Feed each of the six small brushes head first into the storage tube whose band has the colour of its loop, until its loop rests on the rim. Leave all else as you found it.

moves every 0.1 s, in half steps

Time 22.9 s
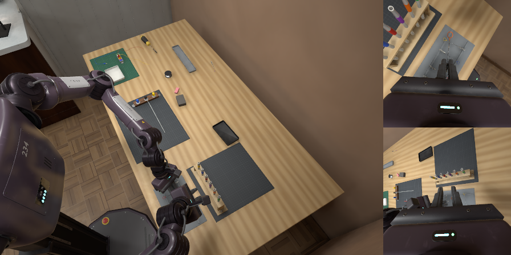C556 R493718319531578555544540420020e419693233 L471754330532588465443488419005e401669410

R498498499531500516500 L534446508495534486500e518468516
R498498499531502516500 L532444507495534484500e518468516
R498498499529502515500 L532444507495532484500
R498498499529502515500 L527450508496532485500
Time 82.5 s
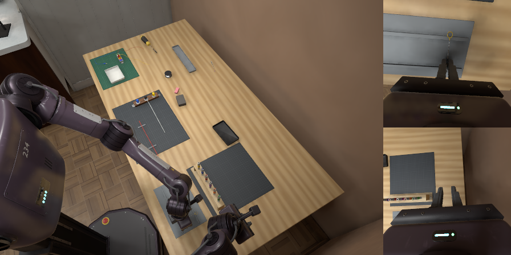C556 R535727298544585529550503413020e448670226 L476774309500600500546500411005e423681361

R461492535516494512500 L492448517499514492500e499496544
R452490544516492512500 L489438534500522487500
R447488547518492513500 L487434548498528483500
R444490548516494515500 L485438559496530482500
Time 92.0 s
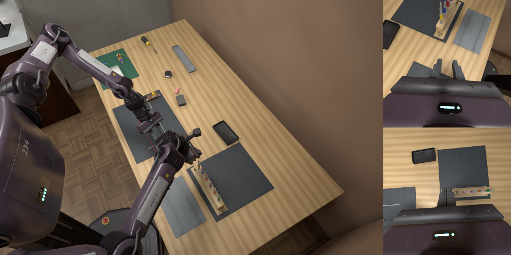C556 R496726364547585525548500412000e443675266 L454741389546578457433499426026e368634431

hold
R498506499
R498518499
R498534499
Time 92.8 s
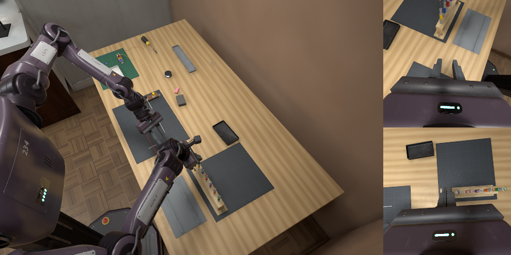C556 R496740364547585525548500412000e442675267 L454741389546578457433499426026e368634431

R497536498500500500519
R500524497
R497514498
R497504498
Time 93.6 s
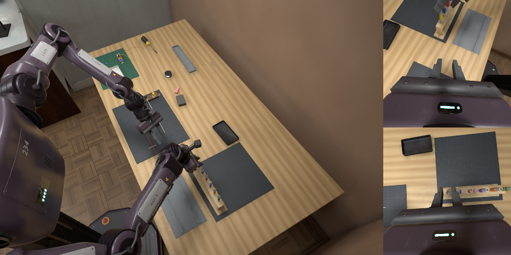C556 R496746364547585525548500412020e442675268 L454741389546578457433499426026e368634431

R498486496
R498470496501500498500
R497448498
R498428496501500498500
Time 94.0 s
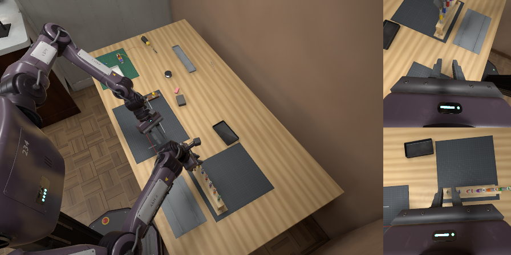C556 R496740364547584526548500412020e443675266 L454741389546578457433499426026e368634431

R494418495503500492500
R492416494507500488500
R489416492508500486500e515494474
R484414491509502484500
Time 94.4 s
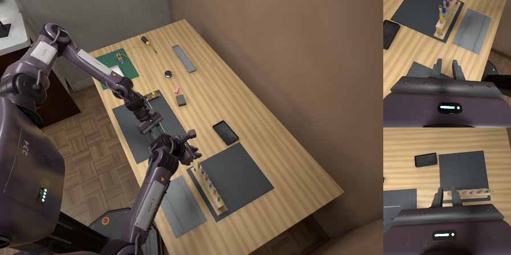C556 R494722363553579529548500412020e445675260 L454741389546578457433499426026e368634431

R484414491509502484500
R484416491508500483500
R484416491508500483500
R483416490509500484500
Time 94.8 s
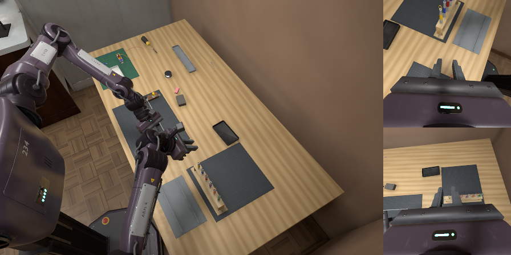C556 R491705362562571534548500412020e447674255 L454741389546578457433499426026e368634431

R484424491509500484500
R486436489508500483500
R489454492508500486500
R492472494506500489500
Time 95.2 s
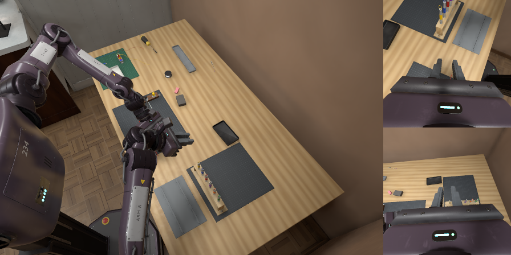C556 R488690360570561538548500412020e451670250 L454741389546578457433499426026e368634431

R494486495
R495494496502500497500
hold
hold
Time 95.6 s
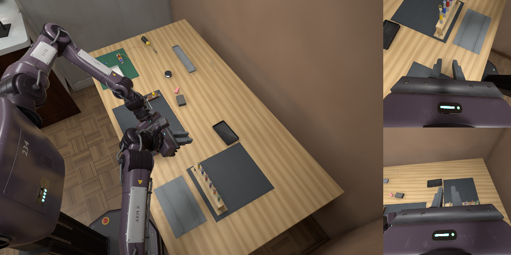C556 R488688360572557539548500412020e453668249 L454741389546578457433499426026e368634431

hold
L498500503
L498506516504502501500
L496514535510504503500
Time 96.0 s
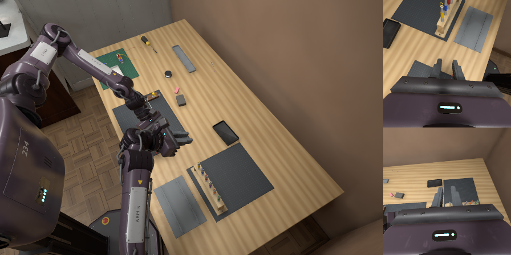C556 R488687360572557540548500412020e453668249 L454743391545579459432501427026e368635431

L495520554514506505500e514502501
L492524570515506506500
L490524586518506509500
L483526602523508513500
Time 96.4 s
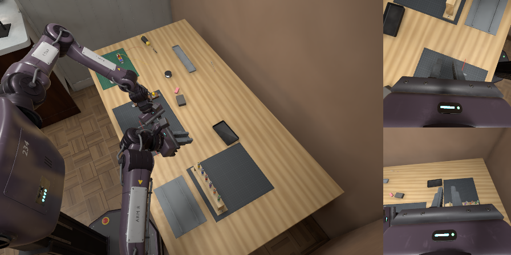C556 R488688360572557540548500412020e453668249 L452748409538586467428506431026e370635431

L482518617525508514500e520502500
L474512623522508517500e527496501
L473500632522508517500e527498501
L465490636523506520500e527500501
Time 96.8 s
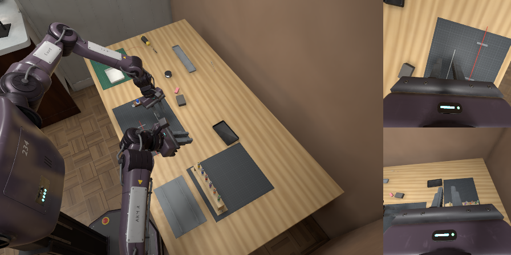C556 R488688360572557540548500412020e453667249 L447751438525595481423508437026e375634431

L459478634520504520500e526500499
L458462629518502519500e527496501
Re502494507 L453452622516500519500e530490500
L452442609512498517500e531488499
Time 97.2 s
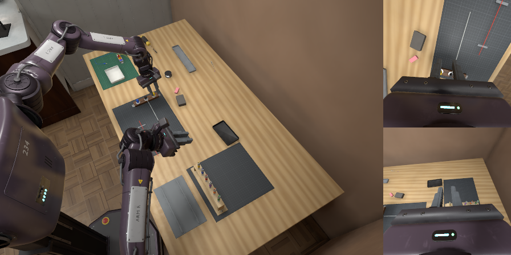C556 R488687360572557540548500412020e453668249 L438742467511599492421504438026e379632431

L454434598511496516500e530488497
L454432583510494513500e526486499
L454432571507494510500e526488499
L458436556504494508500e527488498
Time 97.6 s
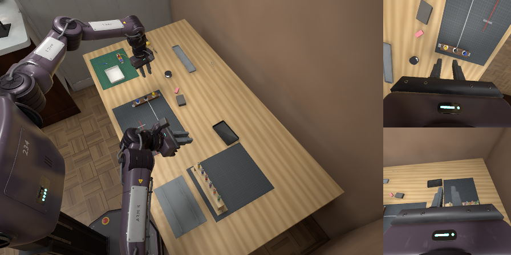C556 R488688360572557540548500412020e454667249 L428728485503600498424501435026e382629431

L466442542504494505500e523488500
L471450531504494505500
L477462520502496504500
L484476511
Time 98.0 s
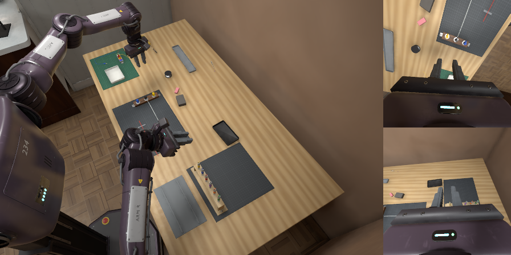C556 R488688360572557540548500412020e454667249 L423718492500600500426500433026e385626431

L492488501500498500500
L495494496
hold
hold
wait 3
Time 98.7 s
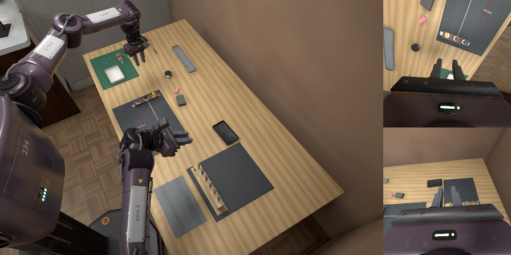C556 R488688360572557540548500412020e454667249 L422718492500600500427500432026e385626431

L496496492
hold
hold
hold
hold
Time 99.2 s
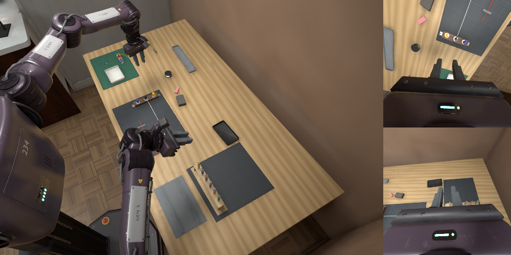C556 R488688360572557540548500412020e454667249 L422718492500600500427500432026e384626431

B500503498
B500507495
B499513492
B499518489
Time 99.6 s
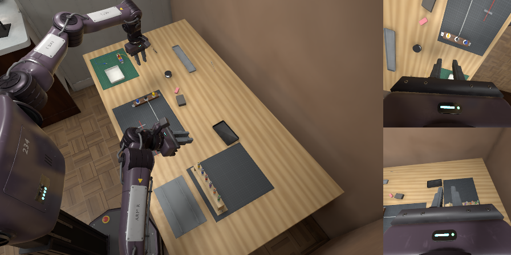C556 R488687360573557539547500412020e452667251 L424717494500600500426500433026e385626434

B499523485
B499528482
B499532479
B500536477
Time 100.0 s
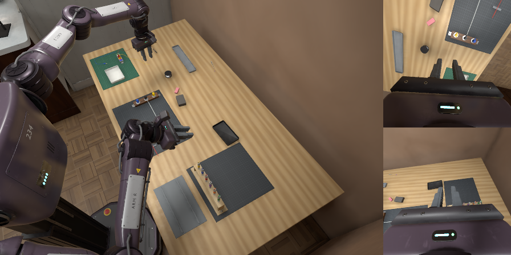C556 R489687366575557535542500409020e447667258 L432718502500600500422500437026e391626444

B500540474
L498498496 B499543472
R498500499 B499545471
B499548469
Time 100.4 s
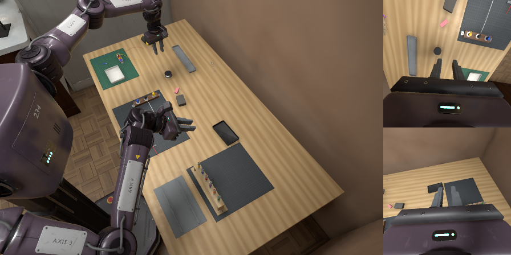C556 R491688373577557529535500406020e441667270 L445718513500600500418500443026e400626460

B499550467
B499552466
B499553466
B500553466
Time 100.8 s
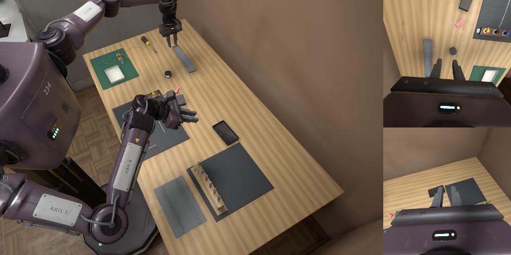C556 R494688383580557520524500403020e434667285 L465718528500600500412500453026e413626479

B500552466
B499552466
B499550467
B499549468
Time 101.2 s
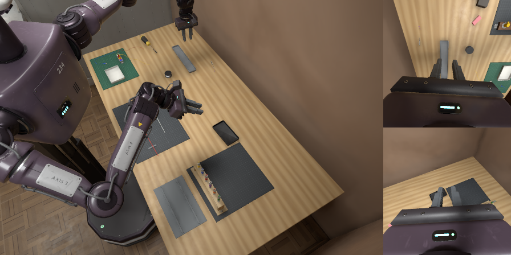C556 R499688392581557511514500401020e428667300 L485718539500600500407500462026e428626495

B499547470
B499544472
B500540474
B500537476
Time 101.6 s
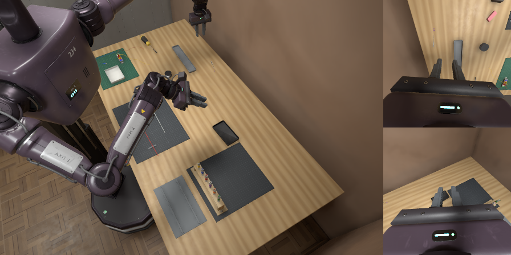C556 R504688399582557504505500400020e425667314 L502718547500600499404500471026e442626509

B499533478
B499529481
B499525484
B499520487
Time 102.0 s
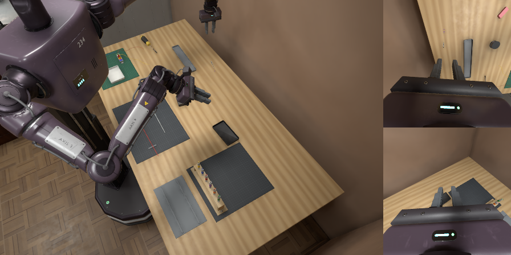C556 R507688403582557500500500400020e424667323 L514718551500600500403500476026e452626517

B500514490
B500509494
hold
hold
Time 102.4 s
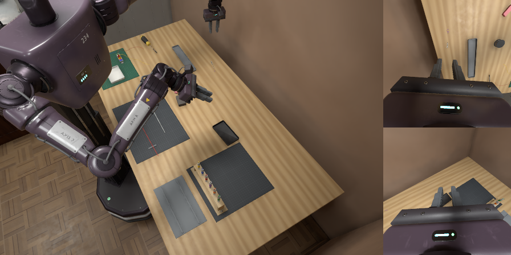C556 R509688405582557497497500400020e423667327 L520718552500600500402500479026e455625520

hold
hold
hold
hold
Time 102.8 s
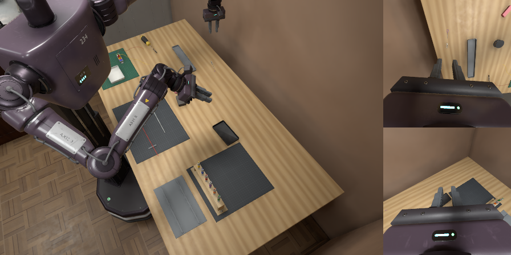C556 R508688405582557498497500400020e423667327 L519717552500600500402500478026e455626519

hold
hold
hold
hold
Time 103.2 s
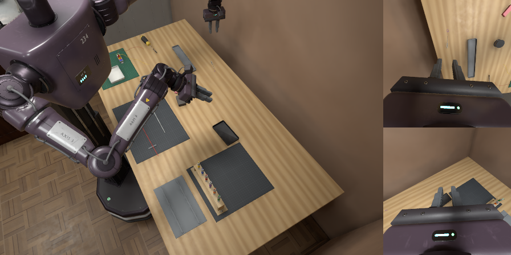C556 R509688405582557498497500400020e423667327 L519718552500600500402500478026e455626519

R496502499 L495502496
R497512500e504514505 L497512498e512518491
R498524499e504528505 L496524499e509532492
R498536499e502538504 L496534499e508540493
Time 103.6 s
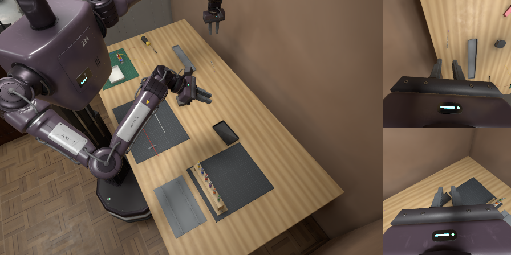C556 R509691405582557498497500400020e423670327 L519721552500600500402500479026e456629519

R498544499e503536502 L495542496e509544492
R497550498e504534501 L496546495e512546491
R497542498e503536502 L495542496e510544493
R496538499e502540504 L494536498e509544492
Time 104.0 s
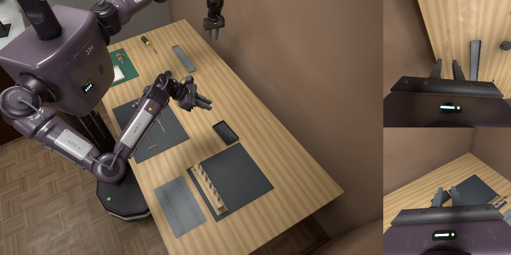C556 R509700405582557497497500400020e424678326 L519730552500600500402500478026e456638519

R496536499e502540504 L494536498e509544492
R496536499e504540505 L494534498e509542492
R496538499e504540505 L495534496e508544493
R498538499e502542504 L495538496e508544493
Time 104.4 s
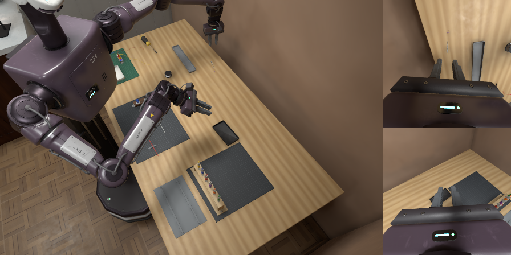C556 R508710405582557498497500400020e424687326 L519740552500600499402500478026e456647519

R498538499e502540504 L496540499e509544492
R497540498e502538504 L497536498e510544493
R496538499e502538504 L495536496e509542492
R496536499e502538504 L495534496e508540493
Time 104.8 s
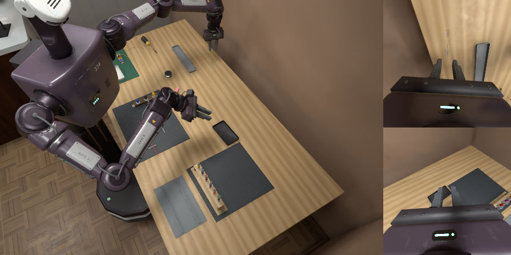C556 R509718405582557498497500400020e424696326 L519748552500600500402500478026e456656519

R496534499e504538505 L495532496e508540493
R498536499e504540505 L494536498e508544493
R498538499e502540504 L496538499e509544492
R498538499e502540504 L497536498e509542492
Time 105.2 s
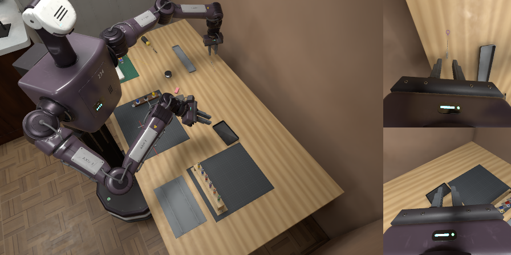C556 R509728405582557498497500400020e424704326 L519758552500600500402500478026e456665519

R497530498e501542506 L497528498e506540495
R496518499e501538508 L495518496e505532496
R496506499e502520507
hold
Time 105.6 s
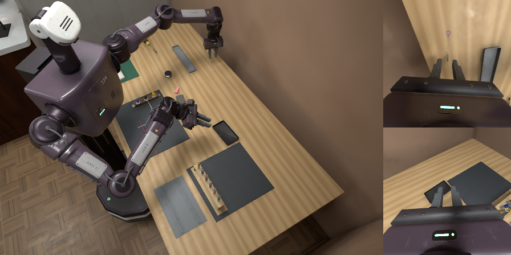C556 R509732405582557498497500400020e423712327 L519763552500600500402500479026e455671519

hold
hold
hold
R498500499 L493512502500498500500
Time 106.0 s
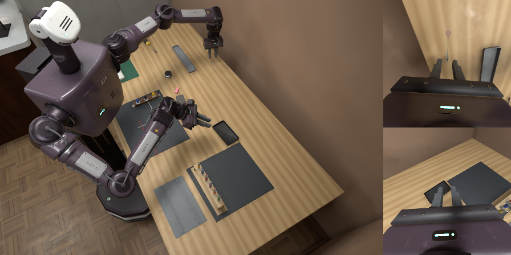C556 R509732405582557498497500400020e424712327 L519763552500600499402500478026e455671519

L491528506500494500500
L492542507501494498500
L494550505501496498500
L493546502500496500500
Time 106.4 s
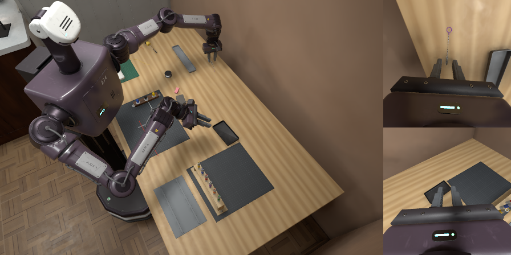C556 R509733405582557498497500400020e424712327 L518773554500600500403500474026e457675517

L496538499
L497524498
L495512496
hold
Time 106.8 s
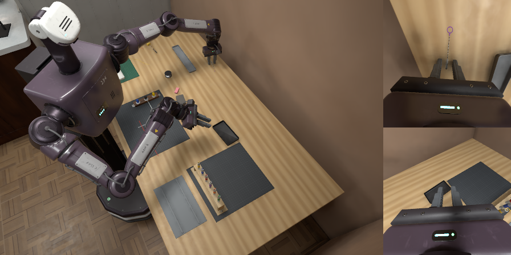C556 R508732405582557498497500400020e424712327 L518777554500600500404500474025e459678515

hold
hold
L496502499500500500480
L496500499
L496498499
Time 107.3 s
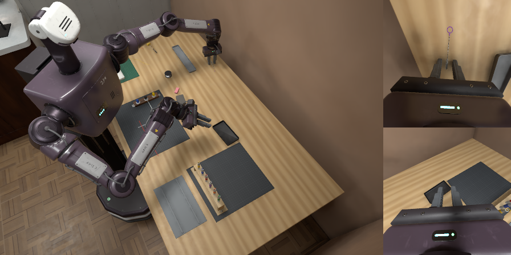C556 R509733405582557498497500400020e424712327 L518777554500600500404500474026e460678515

hold
hold
hold
hold
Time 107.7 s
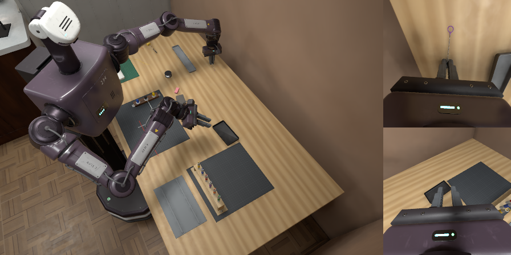C556 R509733405582557498497500400020e424712327 L518777554500600500404500474005e459678515

L495480496
L495458496
L495434496
L495418494
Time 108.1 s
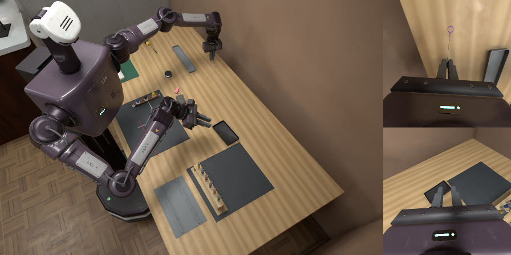C556 R509733405582557498497500400020e424712327 L518770554500600500404500474005e457674518

L493412482
L489418472
L489440472
L491464478
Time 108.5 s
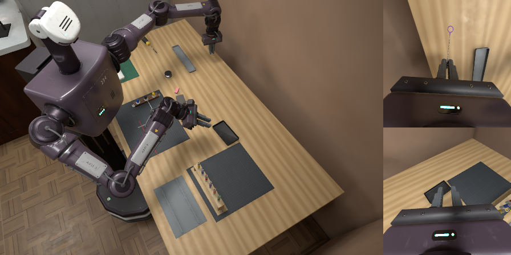C556 R508732405582557498497500400020e424712327 L517752549500600500404500474005e449668523

L493478482
L496478482
L494476481e496490502
Re500500503 L492476481e497482500
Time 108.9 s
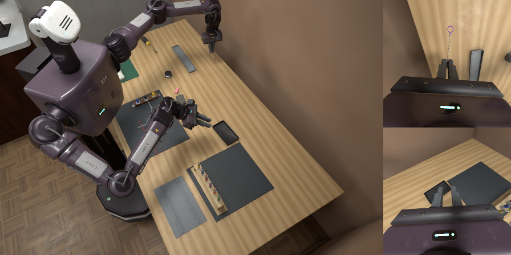C556 R509732405582557498497500400020e424711327 L516748546500600500404500474005e447667525

Re500506503 L492476481e500480500
L494474481e500480497
Re505494504 L495478484e502480497
hold
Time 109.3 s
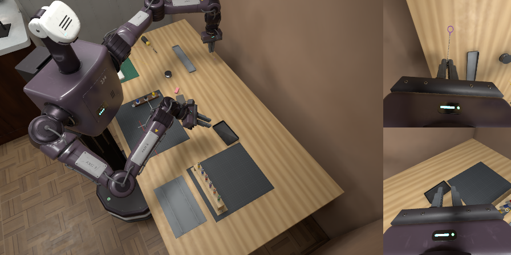C556 R509733405582557498497500400020e424711327 L516744543500600500404500474005e445664526

hold
hold
hold
hold
R497492498 L497490498
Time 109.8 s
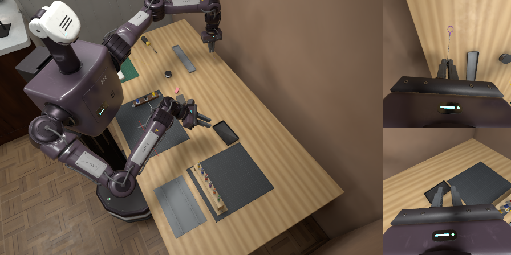C556 R509733405582557498497500400020e424711327 L516744543500600500404500474005e445664526

R497482498e500486503 L496480499e506478495
R497470500e502468504 L494468498e506462495
R496460499e503458502 L495458496e506454495
R497452498e501462506 L494452498e506454495
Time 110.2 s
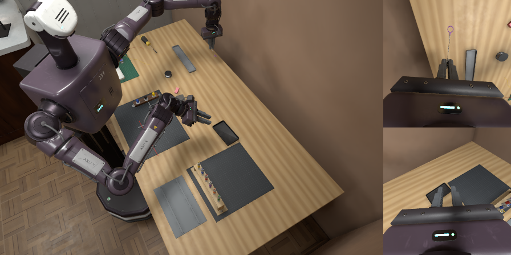C556 R508727405582557498497500400020e423706327 L516738543500600500404500474005e445658526

R498446499e501464508 L494444498e506452495
R497452500e502460507 L494450498e506452495
R497458498e503458502 L496456499e508454496
R497460498e503460502 L496458499e508456496
